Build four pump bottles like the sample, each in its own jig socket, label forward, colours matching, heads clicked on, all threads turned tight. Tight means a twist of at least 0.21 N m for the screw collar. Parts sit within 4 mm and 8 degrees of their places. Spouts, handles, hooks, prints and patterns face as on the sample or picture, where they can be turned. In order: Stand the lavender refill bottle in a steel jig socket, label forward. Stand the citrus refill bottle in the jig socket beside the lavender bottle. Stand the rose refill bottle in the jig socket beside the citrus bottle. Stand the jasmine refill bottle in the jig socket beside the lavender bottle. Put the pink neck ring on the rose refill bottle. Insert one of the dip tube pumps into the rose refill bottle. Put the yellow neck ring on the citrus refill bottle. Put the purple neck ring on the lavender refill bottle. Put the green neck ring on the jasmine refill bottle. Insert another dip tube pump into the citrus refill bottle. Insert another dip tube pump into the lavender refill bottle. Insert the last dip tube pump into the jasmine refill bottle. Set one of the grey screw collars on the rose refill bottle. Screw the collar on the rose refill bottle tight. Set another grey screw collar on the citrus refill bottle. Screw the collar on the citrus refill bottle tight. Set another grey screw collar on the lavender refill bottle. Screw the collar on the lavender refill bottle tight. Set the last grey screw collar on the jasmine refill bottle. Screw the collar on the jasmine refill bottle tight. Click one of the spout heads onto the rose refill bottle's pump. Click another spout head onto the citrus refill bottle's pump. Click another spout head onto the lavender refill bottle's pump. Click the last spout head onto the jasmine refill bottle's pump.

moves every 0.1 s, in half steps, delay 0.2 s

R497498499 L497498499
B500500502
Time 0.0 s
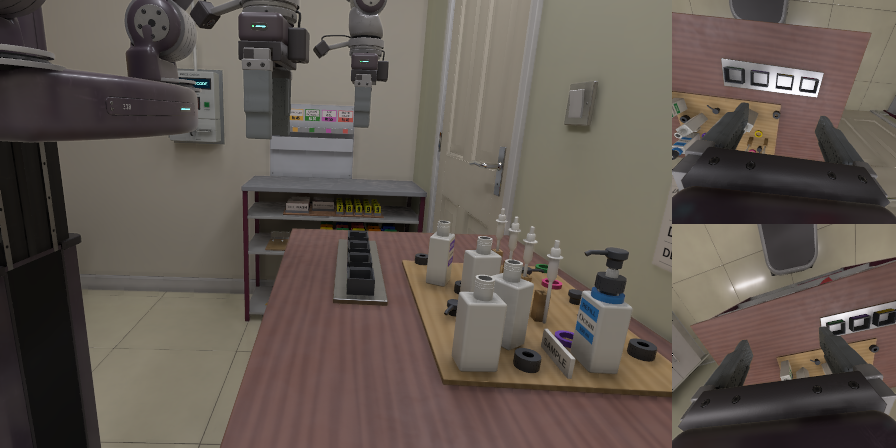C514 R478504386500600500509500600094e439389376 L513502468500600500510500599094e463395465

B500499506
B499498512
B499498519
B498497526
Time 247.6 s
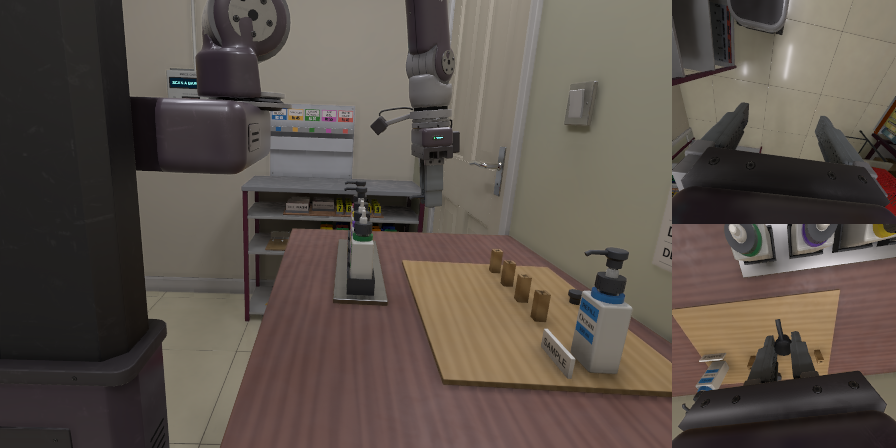C514 R534531438509600500499500600022e512408426 L358509499500600499400500500094e365403450

R399486545501506502500
R423494533501506502500
R448502521
R473504509
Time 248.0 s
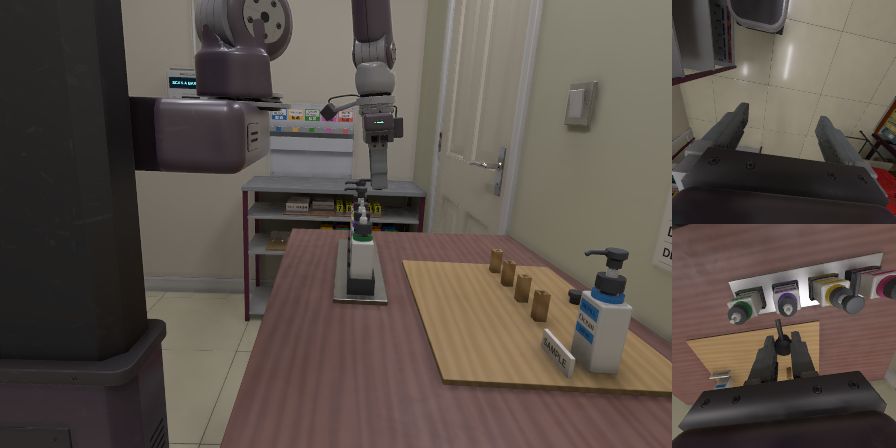C514 R515528446509600499503501600022e496404431 L358509499500600499400500500094e365403450

hold
hold
hold
R499512498502502499500
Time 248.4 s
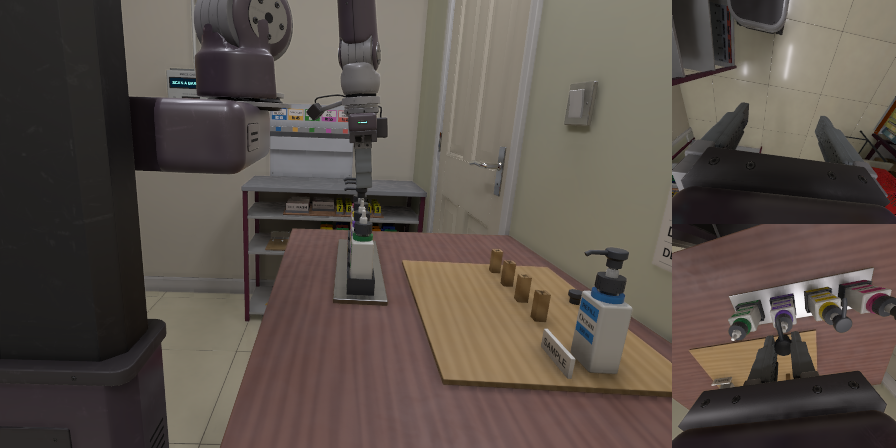C514 R513528447508600499503500600022e495404433 L358509499500600499400500500094e365403450

R499524498
R499524498
R499518498
R500514500
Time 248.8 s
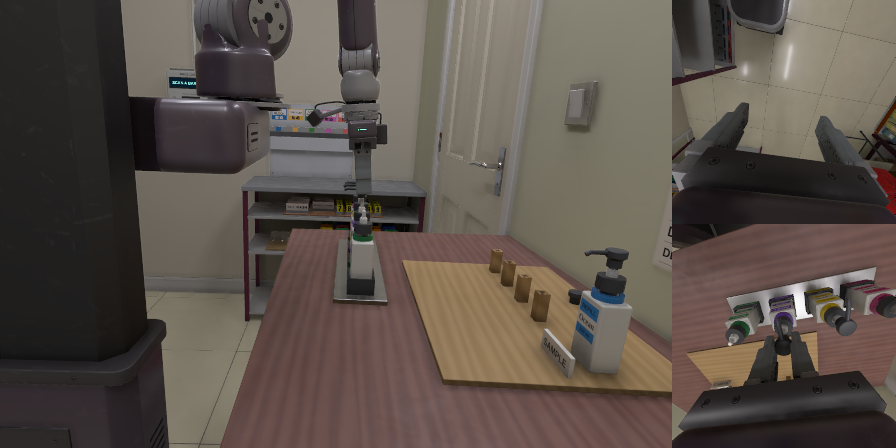C514 R513533447508600500504500600022e496408433 L358509499500600499400500500094e365403450

R499512498
hold
hold
R499504498
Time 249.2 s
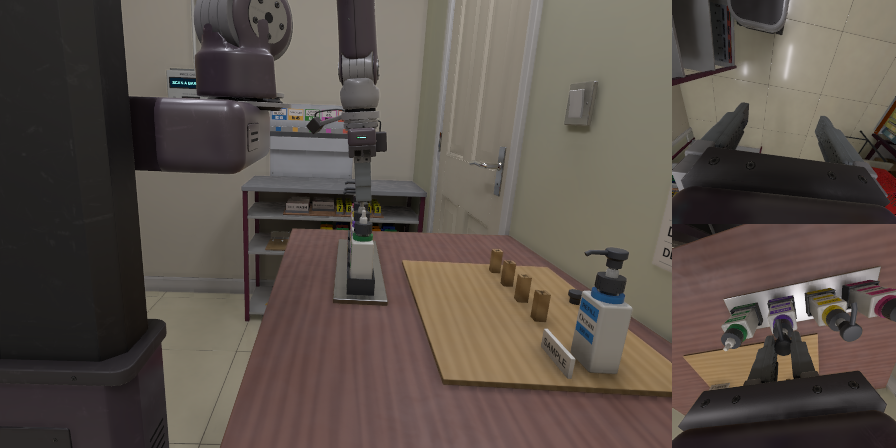C514 R513535447508600500504500600022e496410434 L358509499500600499400500500094e365403450

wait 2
R499510498
R499516498
R499518498
R499522498
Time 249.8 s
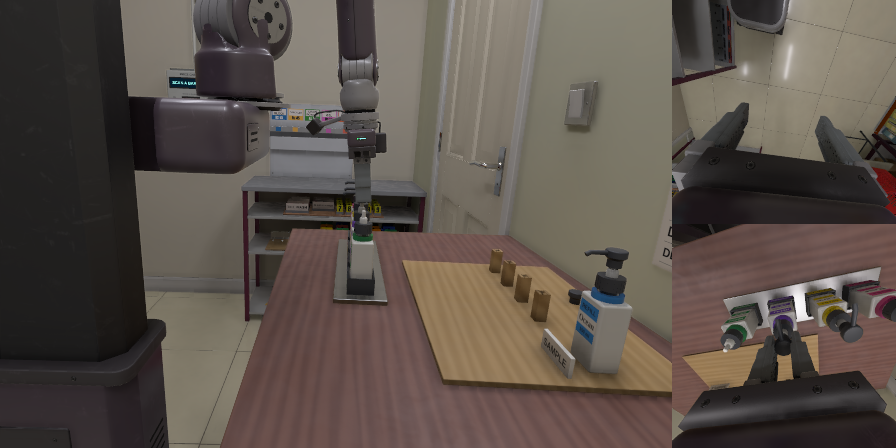C514 R513536447509600500504500600022e496411434 L358509499500600500400500500094e365403450

hold
R499514498
hold
hold
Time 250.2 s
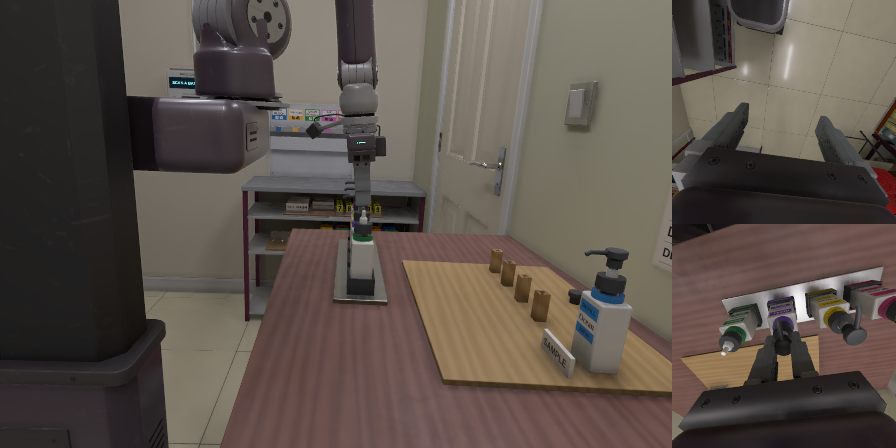C514 R513537447509600500504499600022e496413434 L358509499500600500400500500094e365403450

R499508498
R499502498499500503515
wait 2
R499496496
R500492496
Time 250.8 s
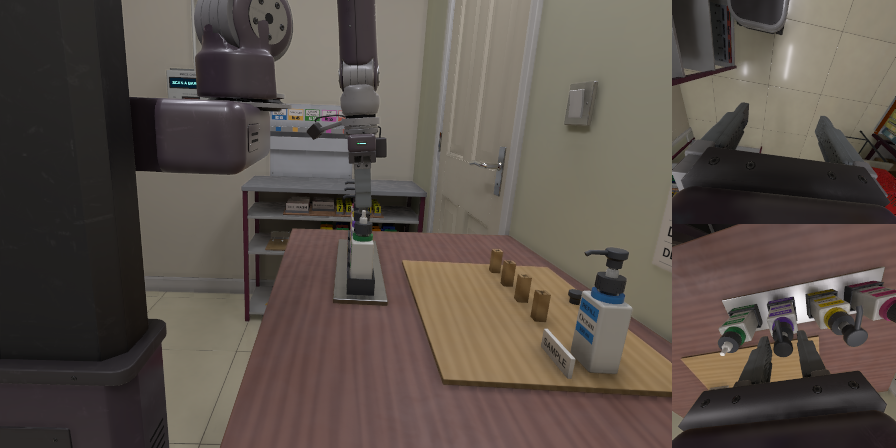C514 R513537448508600500504500600037e496413434 L358509499500600499400500500094e365403450

R507482497500502500500
R518472497502504499500
R555478493502508499500
R592492487502512499500
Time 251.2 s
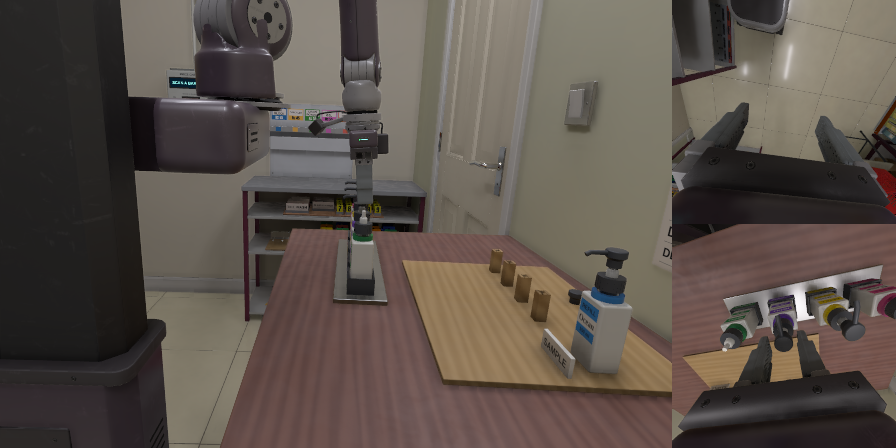C514 R515534447508600500505499600037e497409434 L358509499500600499400500500094e365403450

R617510481502514499500
R627520479501516497500
R630526476503516497500
R626528471503516497500
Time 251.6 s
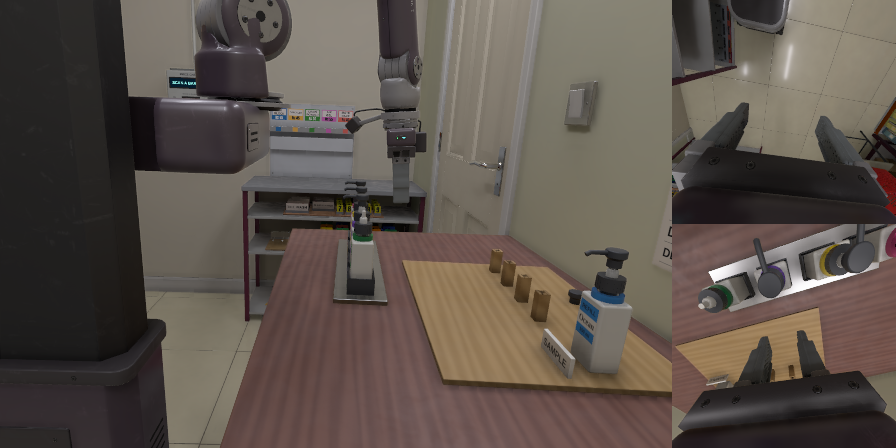C514 R538536444508600501516498599037e514412432 L358509499500600499400500500094e365403450

R624530465503516497500
R622532460503516497500
R620536456503516497500
R618540450503516497500
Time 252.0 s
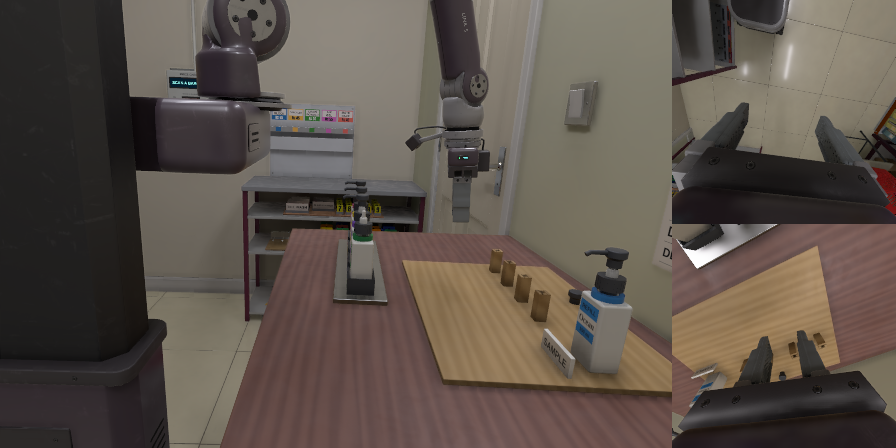C514 R565543438509600502527496596037e529424426 L358509499500600499400500500094e365403450

R616542447503516497500
R611542444503516497500
R602540444503516497500
R591540448503514497500
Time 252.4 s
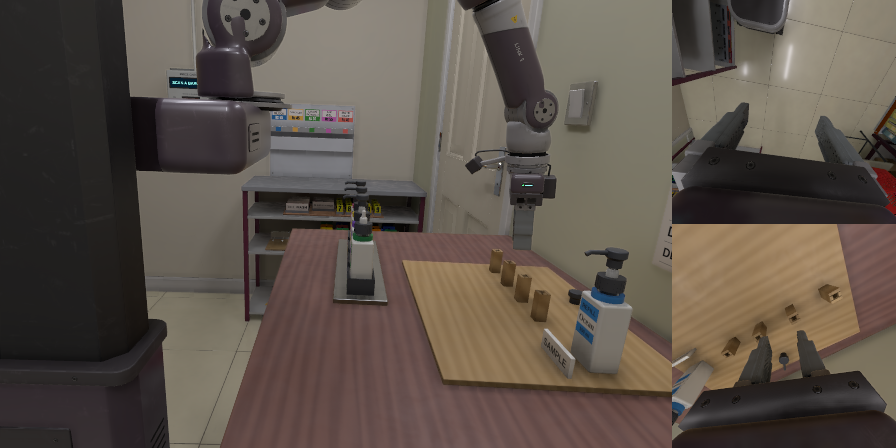C514 R590552428509600503538494592037e541441417 L358509499500600499400500500094e365403450

R568534460502510495500
R543524474500508496500
R523512487
hold
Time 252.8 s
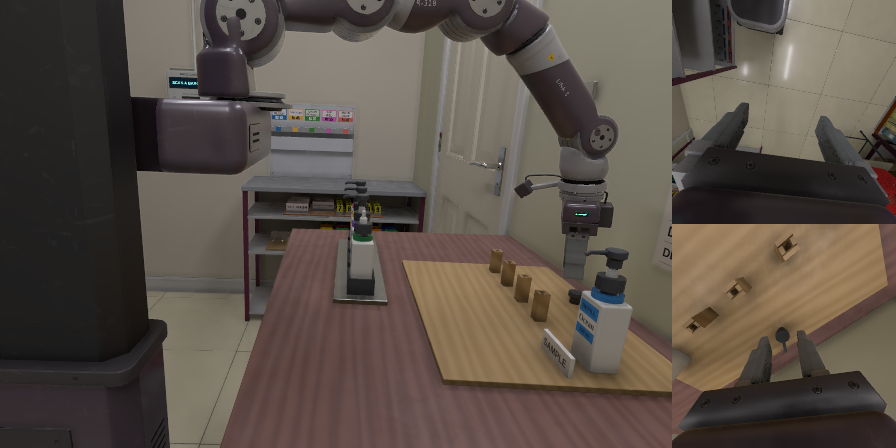C514 R606561419511599504546492588037e546458411 L358509499500600499400500500094e365403450

hold
hold
R499510498
R499524498
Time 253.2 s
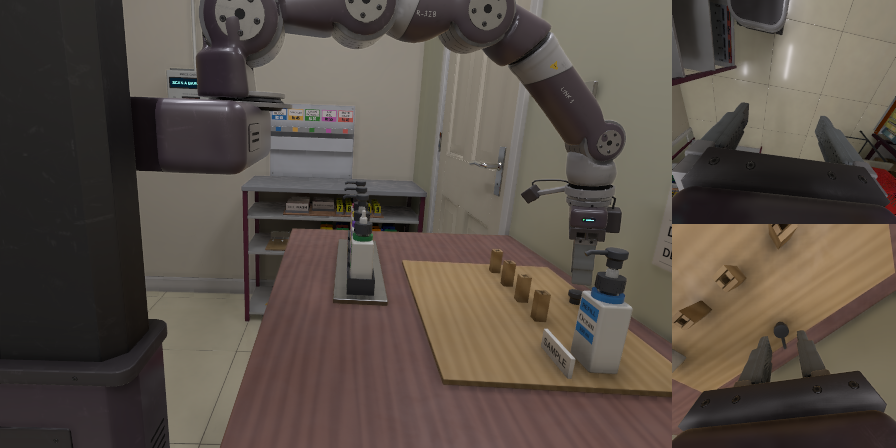C514 R607561419512599504546491588037e546460411 L358509499500600499400500500094e365403450

R497534499
R498534501
R497528499
R497520499
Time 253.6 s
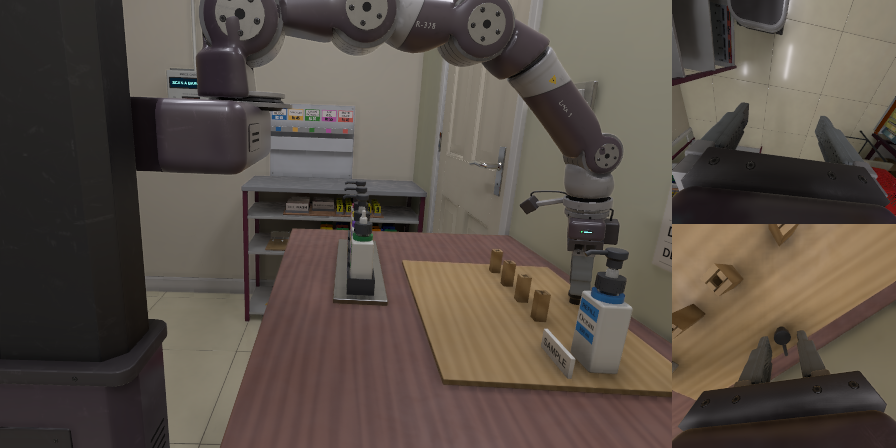C514 R607568419512599503546492588037e547466411 L358509499500600499400500500094e365403450

R497512499
R499506498
hold
hold
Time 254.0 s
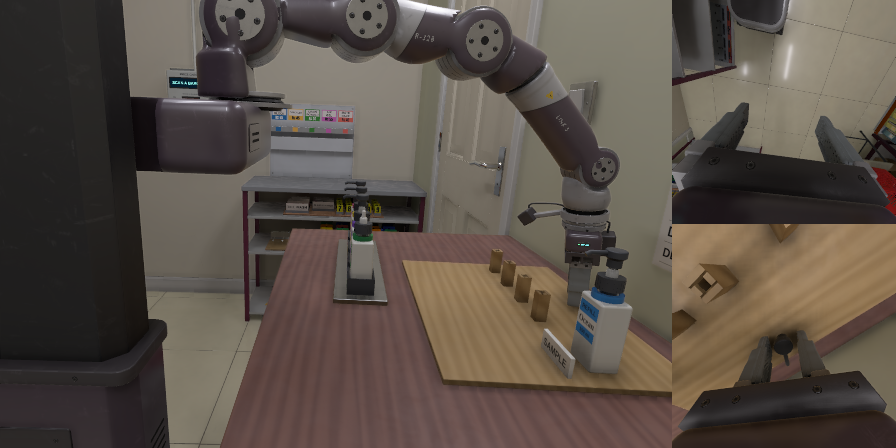C514 R607571419512599503546491588037e546470411 L358509499500600499400500500094e365403450

R497496499500500500463
hold
R497498499
hold
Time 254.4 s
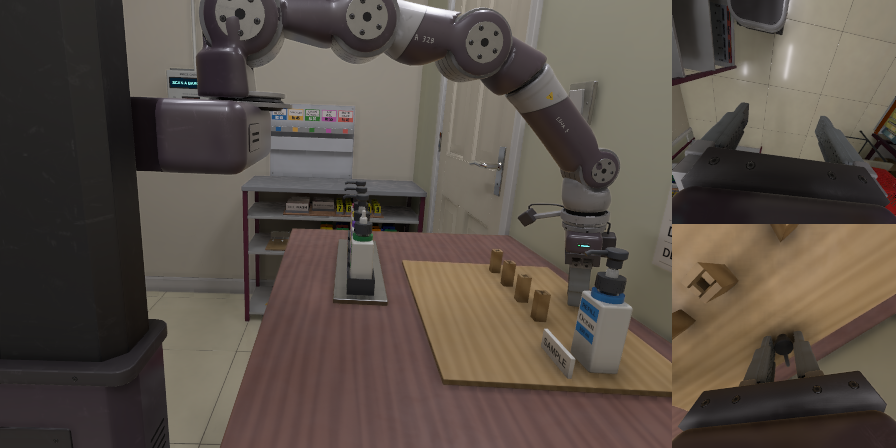C514 R607571419512599503546492588022e546470411 L358509499500600499400500500094e365403450

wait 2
R496478500500488500500
R489456500496470500500
R470438499492446501500
R447432502489424504500
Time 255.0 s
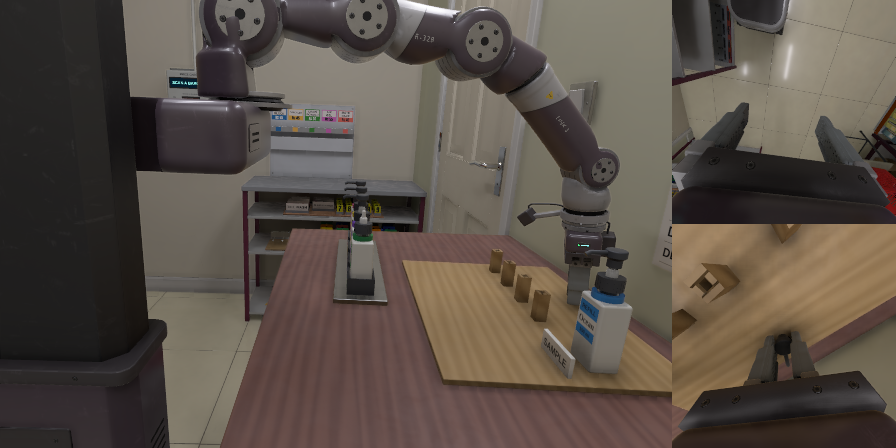C514 R606567419512599503537492593022e546465411 L358509499500600499400500500094e365403450

R431432504489412504500
R421440506490410506500
R416450506490410506500
R414456507490408506500
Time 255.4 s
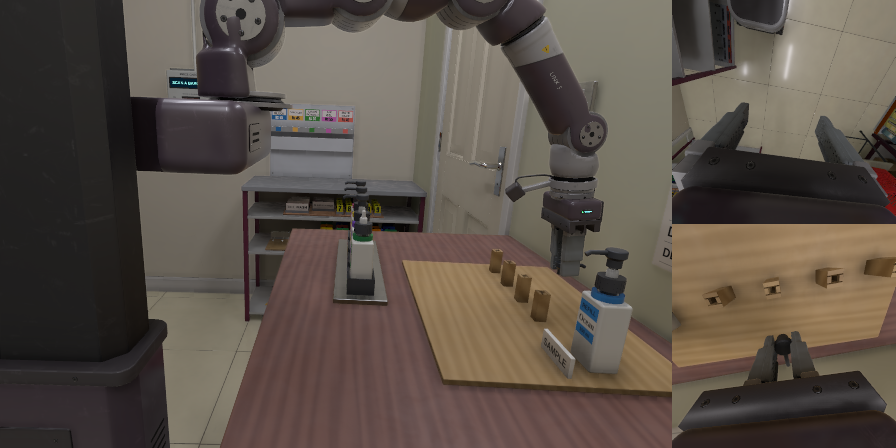C514 R593553420509600502477500597022e542444413 L358509499500600499400500500094e365403450

R412458507490408508500
R410462506492410507500
R409464504493410509500
R408464507493408509500
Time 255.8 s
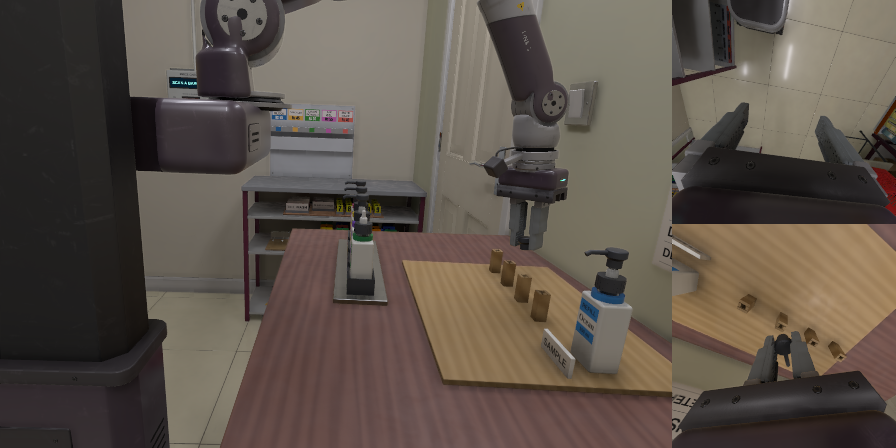C514 R575545421505600499421504561022e535428415 L358509499500600499400500500094e365403450

R408468507495408509500
R407470505497410510500
R407470505497410510500
R406472508497410510500
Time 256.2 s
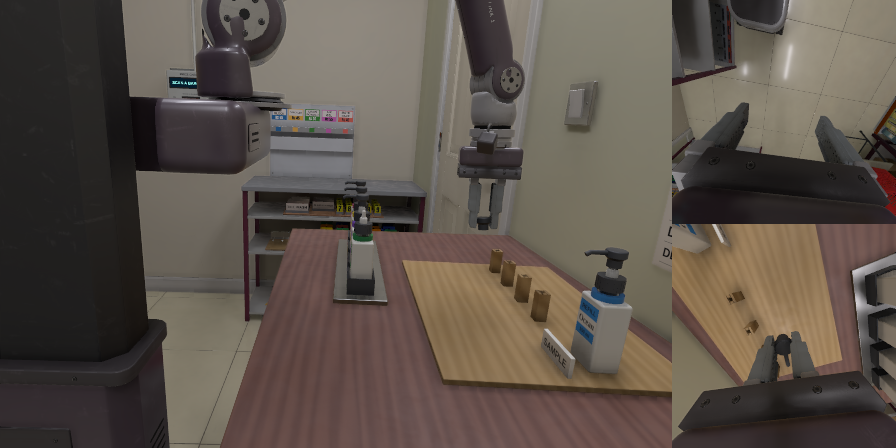C514 R555538423501600497400500497022e526417417 L358509499500600499400500500094e365403450

R406474508498408512500
R405476506501408513500
R405476506501410513500
R405478506501410513500e466468518 Le500502500
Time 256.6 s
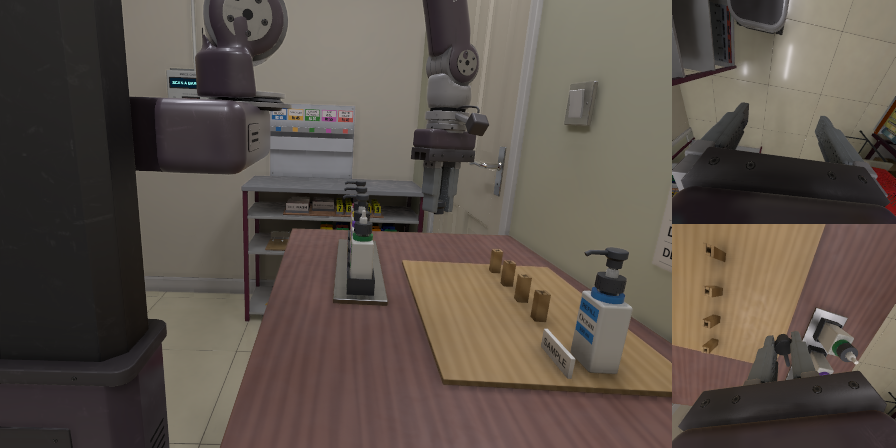C514 R536532424496600495424494435022e516409420 L358509499500600499400500500094e365403450

R410482506503414512500e462476518
R420488504503422512500e454484508 Le498500501
R436494502502440510500e461494505
R455498501503460507500e483498505
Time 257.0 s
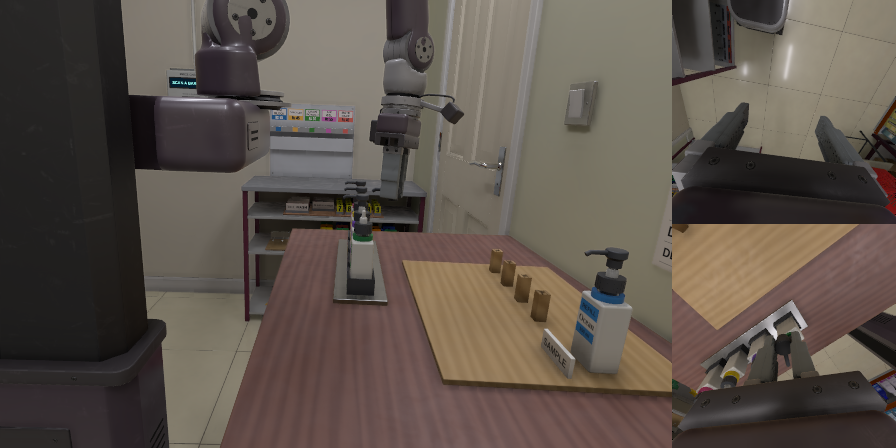C514 R519529426493599492471491405022e506403423 L358509499500600499400500500094e365403450

R477500501502480506500e495500504
Re501500502
hold
hold
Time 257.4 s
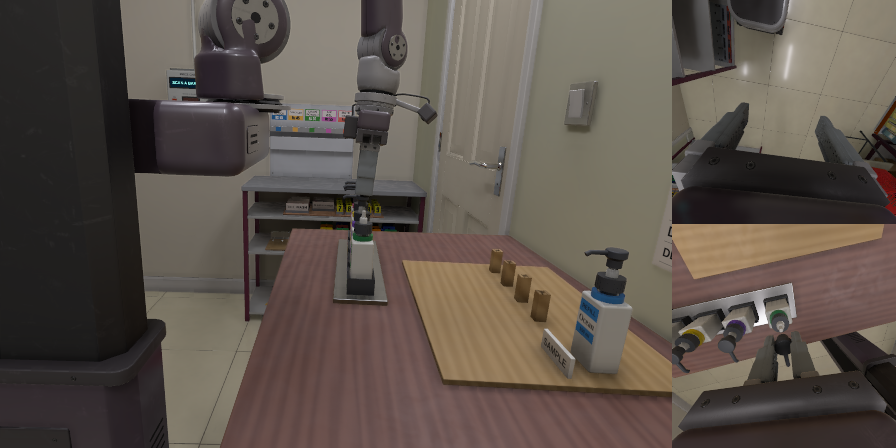C514 R511528426491599492497491400022e504403424 L358509499500600499400500500094e365403450

R499512496
R499524496
R501524497
R499520498
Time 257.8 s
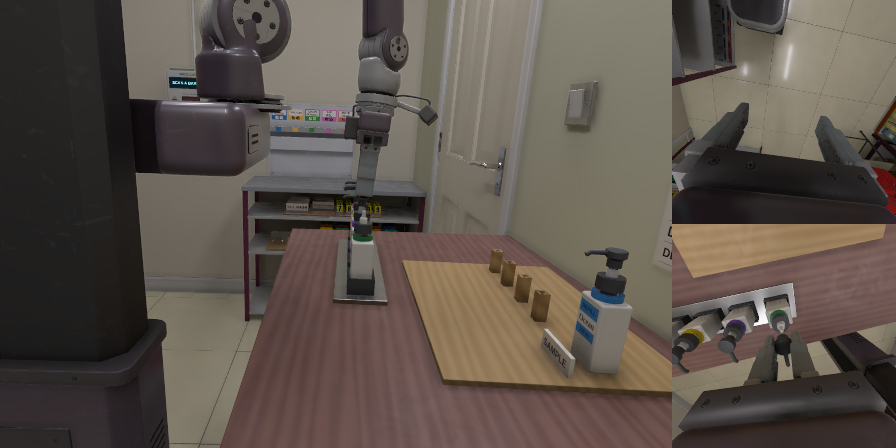C514 R511531426490599492497491400022e507405425 L358509499500600499400500500094e365403450

R500516500
R499512498
hold
hold
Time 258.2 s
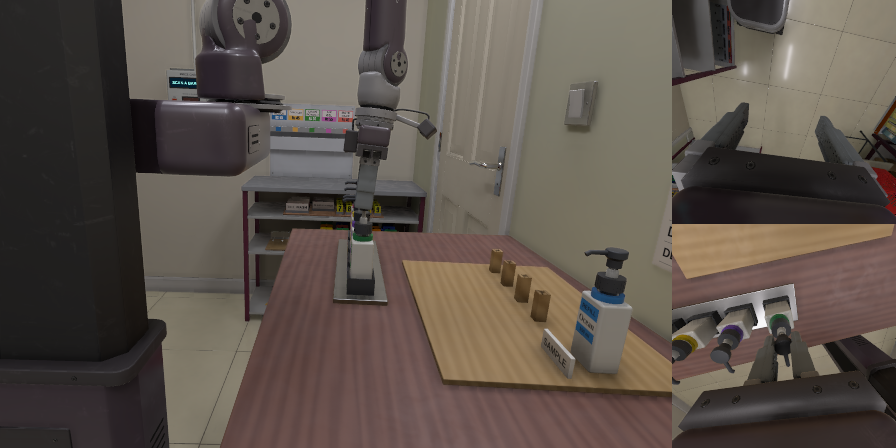C514 R511535426490599492497491400022e509408426 L358509499500600499400500500094e365403450

R499502498
R499502498500498500500
hold
hold
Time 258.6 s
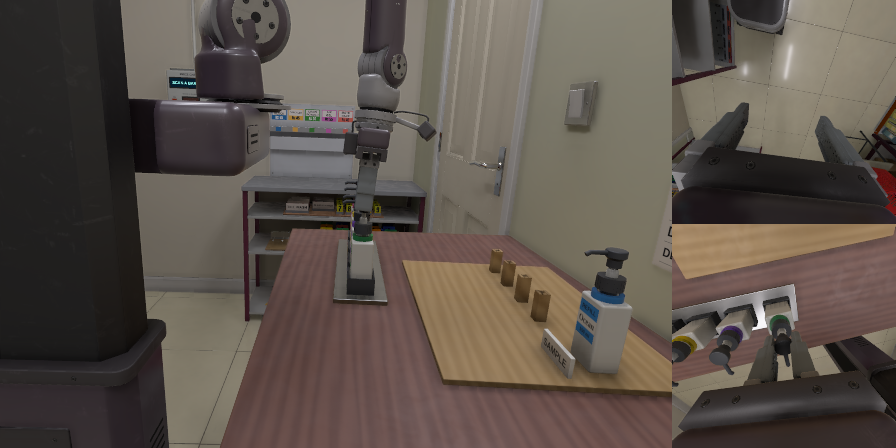C514 R511535426491599492497491400022e509409426 L358509499500600499400500500094e365403450

R499510498
R499518498
R499518498
R499518498
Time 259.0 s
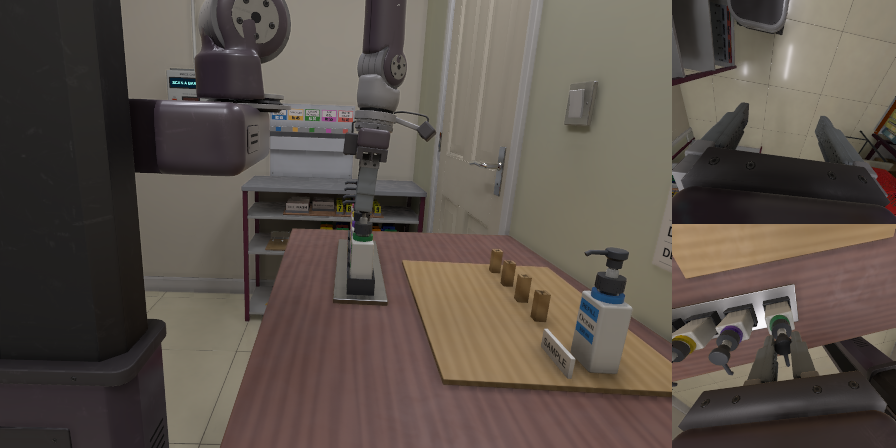C514 R511536426491599492497491400022e510410427 L358509499500600499400500500094e365403450

R499514498
hold
hold
R499508498
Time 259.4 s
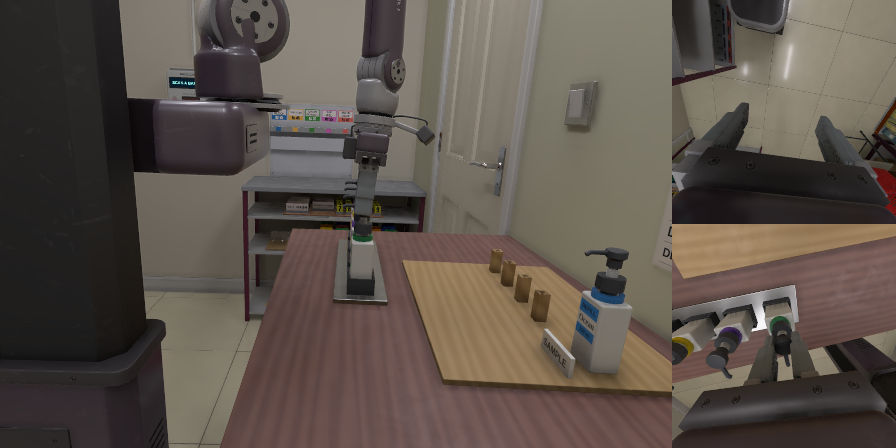C514 R511536426491599492497491400022e510410427 L358509499500600499400500500094e365403450

R499502498501500502515
R499500498
hold
hold
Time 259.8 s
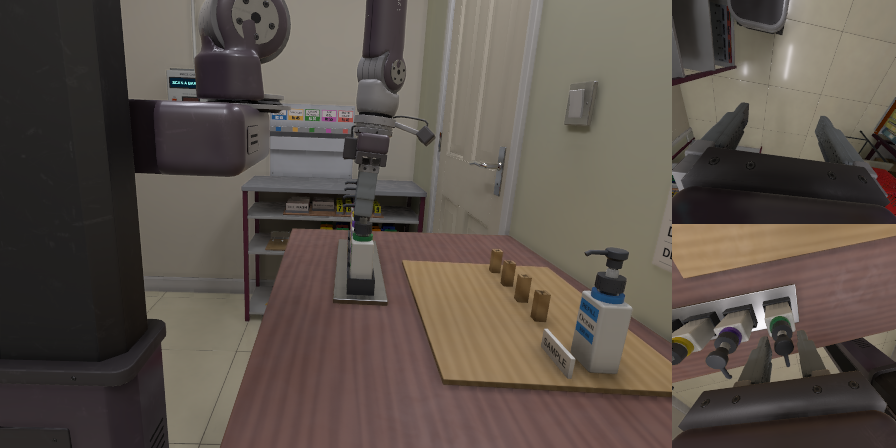C514 R511537426490599492497492400037e511410427 L358509499500600499400500500094e365403450

R499494496499502498500
R501472493501506497500
R506448487503512497500
R520430458504522494500e444444436 Le500498500
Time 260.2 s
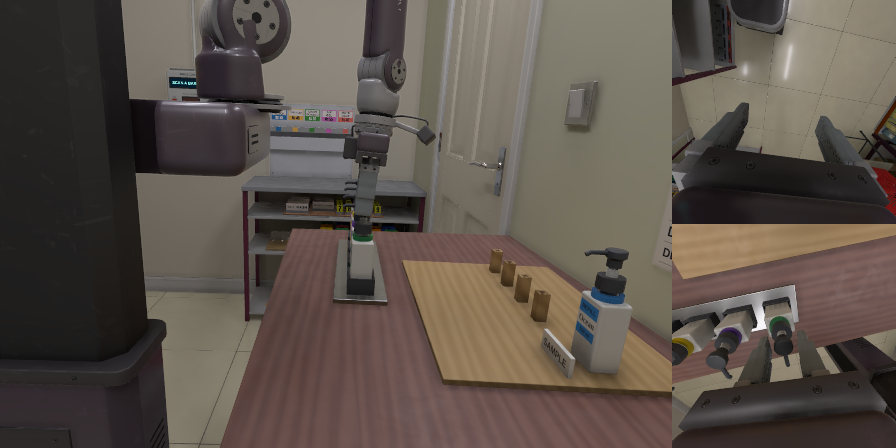C514 R512533425492599493494492400037e509408425 L358509499500600499400500500094e365403450

R534424428504530490500e428446413
R538432412504534490500e434458417
R539450409505532491540e456474434
R535474426504526494540e484488455
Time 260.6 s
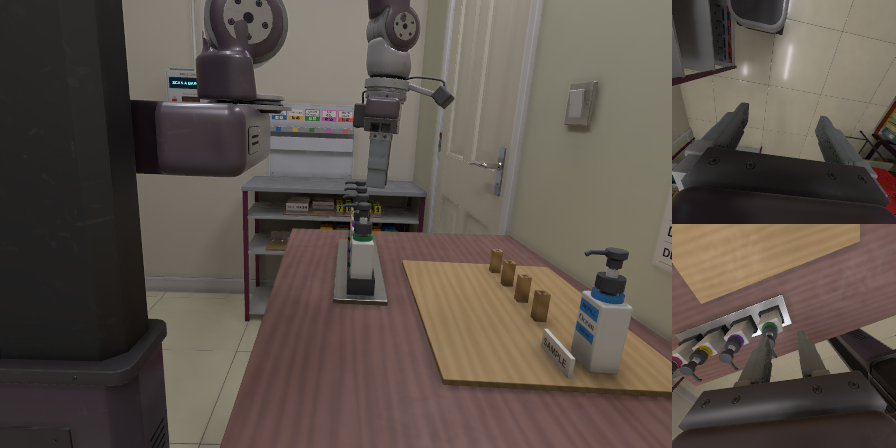C514 R519519411497600498472498404038e496397410 L358509499500600499400500500094e365403450

R525494449500518496528e504498473
R513500473499508498500e506502487
R504500490e502500495
Re500500500
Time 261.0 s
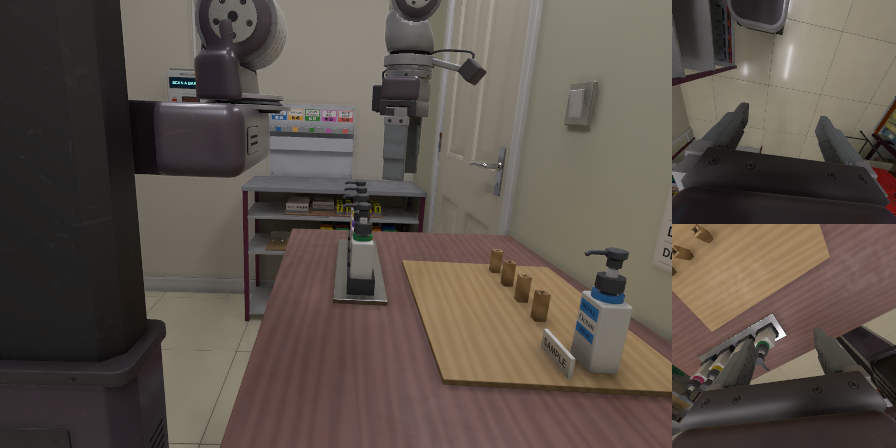C514 R524517402500600501462501408080e495396403 L358509499500600499400500500094e365403450

hold
hold
hold
hold
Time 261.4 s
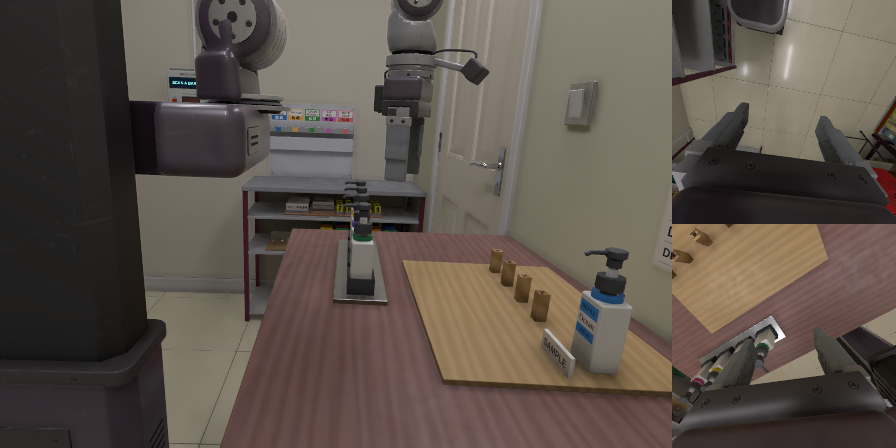C514 R524517402500600500462500408080e495396403 L358509499500600499400500500094e365403450

hold
hold
hold
hold
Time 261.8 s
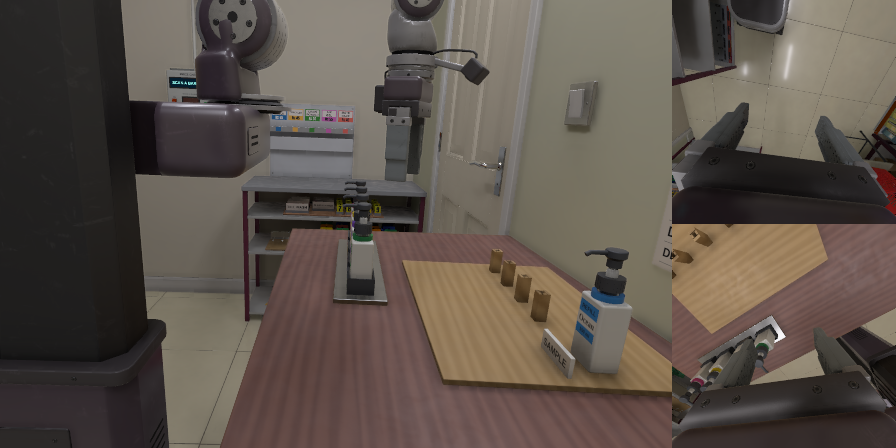C514 R524517402500600500462500408080e495396403 L358509499500600499400500500094e365403450

hold
hold
hold
hold
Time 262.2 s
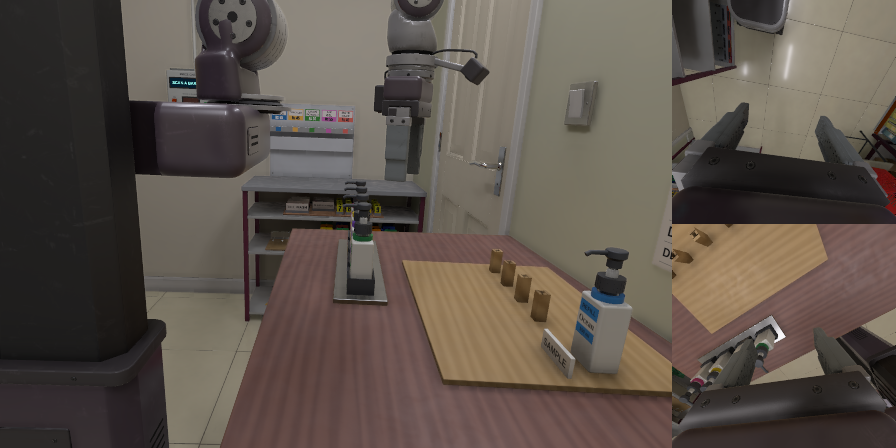C514 R524517402500600500462500408080e495396403 L358509499500600499400500500094e365403450

done
